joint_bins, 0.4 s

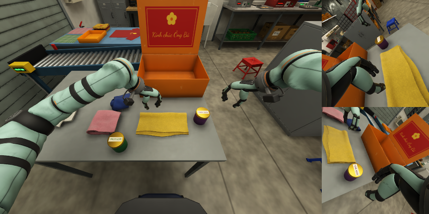R joints 88 97 -68 120 111 -62 33, 504 -277 156, -6 -3 -100, 85 52 -6, 30, tips 13 18 104, 18 61 105, 4 61 105. L joints 76 45 -45 105 103 -89 30, 520 38 110, -4 3 -100, -42 91 5, 30, tips 13 -18 104, 18 -61 105, 3 -61 105. Torso joints 150. Base. Head 0 36. Camera 212 -1 474, 64 0 -77, 0 -100 0

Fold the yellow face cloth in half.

112 157 131 128 165 150 50 96 128 128 128 128 128 128 128 128 128 123 118 133 121 146 130 79 96 128 128 128 128 128 128 128 128 128 128 128 128 128 128 128
